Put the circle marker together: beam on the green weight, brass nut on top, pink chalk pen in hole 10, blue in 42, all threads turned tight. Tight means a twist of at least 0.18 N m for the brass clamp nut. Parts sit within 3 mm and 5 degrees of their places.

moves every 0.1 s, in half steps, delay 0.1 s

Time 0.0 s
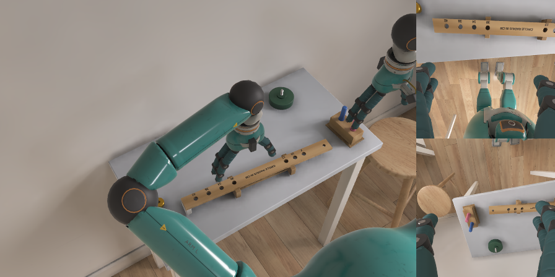C553 R595706421499600500408499460126t500425646i512574647m488574647e662679416 L513726400500600501591500540126t500575645i512426647m488426647e460681349

hold
B502503503
B509509510
B517517520
B523525528
B527530533
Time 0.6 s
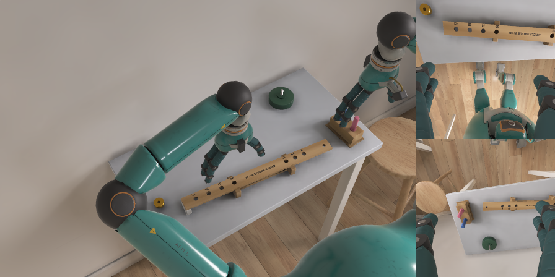C553 R585706424499600500410499456126t500425646i512574647m488574647e654679420 L504726399499600501590500544126t500575645i512426647m488426647e454681347

B529531534
B527529532
B522524527
B516517520
B508508510
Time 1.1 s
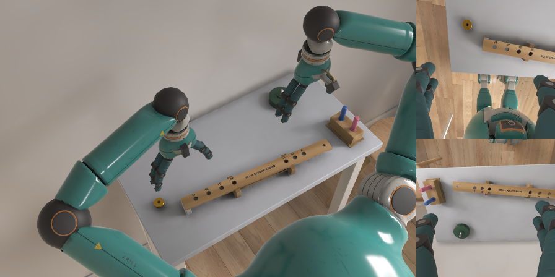C553 R549706430500600500416500446126t500425646i512574647m488574647e617679435 L472726395500600501584500555126t500575645i512426647m488426647e428681337

hold
hold
hold
hold
hold
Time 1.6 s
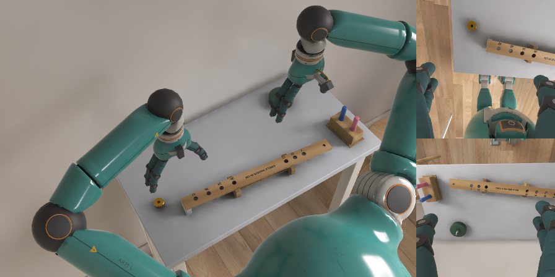C553 R549706430499600500416499445126t500425646i512574647m488574647e616679435 L472726395500600501584500555126t500575645i512426647m488426647e428681336

hold
hold
R488506497500498500500t500506500i500494500m500494500 L489500491500492500500
R474514493500494500500t500512500i500488500m500488500e477506514 L477500480500482500500
R461522487500492500500i500489500m500489500 L467500469500472500500
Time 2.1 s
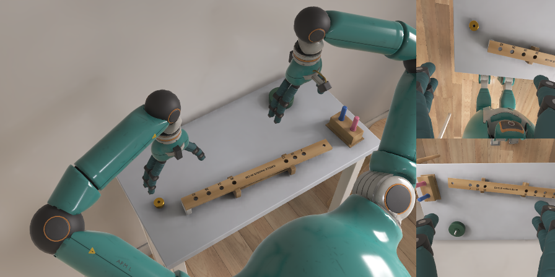C553 R547707429499600500417500444120t500431646i512568647m488568647e614679437 L470726393500600501580500560126t500575645i512426647m488426647e426681334

R452528486500490500500t500510499i500490499m500490499 L460500462500466500500
R440534483500486500500t500507500i500489500m500489500 L458500459500464500500
R430540479500484500500t500506500i500489500m500489500 L455500459500464500500
R422546476500484500500t500506500i500490500m500490500 L455500459500462500500
R418548476499484502500t500506500i500496500m500496500e425500509 L457500460500462500500
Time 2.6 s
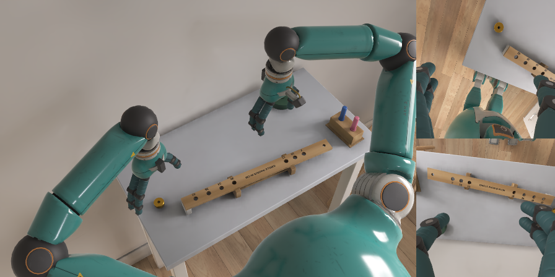C553 R530717425500600500425500434091t500443646i512551647m488551647e599679441 L458726382500600501555499583126t500575645i512426647m488426647e421684319

R416548475499482502500t500507500i500497500m500497500e423500505 L457500460497464501500
R416546475500482500500t500499500i500497500m500497500e420504503 L455500459497464501500
R418546476500482500500t500509501i500489500m500489500e417508499 L457500460500462500500
R416548475499482502500t500503500i500499500m500499500e418514498 L457500460500462500500
R416548475501482503500t500509500i500495500m500495500e418518495 L458500461500466500500
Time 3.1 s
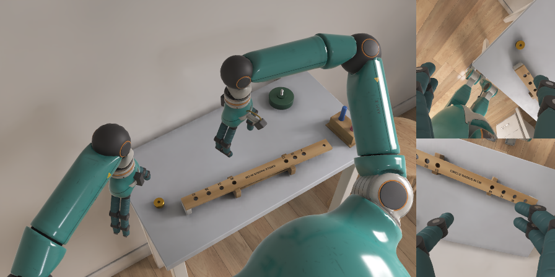C553 R509728419500600500436500423077t500450646i512544647m488544647e581680441 L447726372500600501526499597126t500575645i512426647m488426647e419687308

R418548476501482503500t500499499i500505500m500505500e417520489 L462500463500468500500
R418548476500482500500e419524486 L467500469499474502500
R418546476500482500500e418524480 L476498478499480502500
R418546476499482502500t500499500e421524475 L488500490498488499500
R416548475499482502500
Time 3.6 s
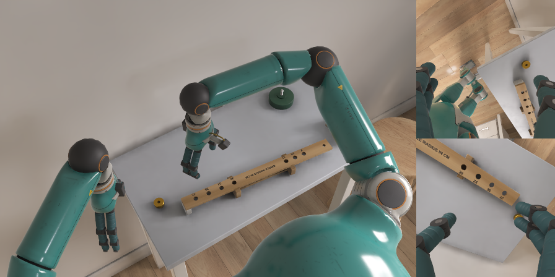C553 R484742412500600500451500413080t500451646i512548647m488548647e553687436 L438726364500600500501500600126t500575645i512426647m488426647e418690296

R418550476502484501500 L500500500500500500500
R420548477502484501500
R426546479501484503500
R435546479499484502500
R446542484500486500500e453526463
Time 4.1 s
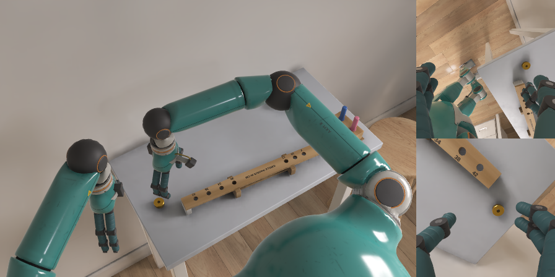C553 R463755406500600500466500406080t500451646i512548647m488548647e533697427 L438726364500600500501500600126t500575645i512426647m488426647e418691296

R455540488502488501500
R464536489501490503500
R475536491499492502500
R486528496
R496522500500498500500
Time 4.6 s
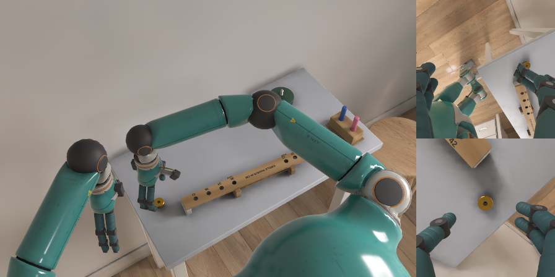C553 R454764404500600500473500404080t500451646i512548647m488548647e526703421 L438726364500600500501500600126t500575645i512426647m488426647e418691296

R498512499502498501500
hold
hold
hold
R502512501t500509500i500492500m500492500
